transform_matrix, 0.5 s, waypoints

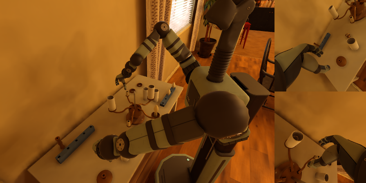R 518 -262 1082, 0 0 -100, 72 -70 0, 70, tips 13 -2 104, 20 80 105, 6 80 105, -8 34 55. L 524 242 1090, -1 1 -100, -71 71 1, 42, tips 13 -12 104, 20 -66 106, 5 -67 106, -8 -34 55. Base. Camera 380 552 1642, 3 -80 -60, -100 -2 -2
right matrix: 0.697 0.717 -0.001 0.518 0.717 -0.697 0.001 -0.262 0.000 -0.001 -1.000 1.082; gripper: 0.070; thumb: 0.013 -0.002 0.104; index: 0.020 0.080 0.105; middle: 0.006 0.080 0.105; ring: -0.008 0.034 0.055
left matrix: -0.706 -0.708 -0.014 0.524 -0.708 0.706 0.007 0.242 0.005 0.014 -1.000 1.090; gripper: 0.042; thumb: 0.013 -0.012 0.104; index: 0.020 -0.066 0.106; middle: 0.005 -0.067 0.106; ring: -0.008 -0.034 0.055
base: 0.000 0.000 0.000

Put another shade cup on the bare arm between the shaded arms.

right matrix: 0.626 0.780 -0.005 0.474 0.780 -0.626 0.007 -0.424 0.002 -0.008 -1.000 0.995; thumb: 0.012 -0.002 0.104; middle: 0.006 0.081 0.105
left matrix: -0.706 -0.708 -0.013 0.524 -0.708 0.706 0.009 0.240 0.003 0.015 -1.000 1.090; ring: -0.008 -0.034 0.056
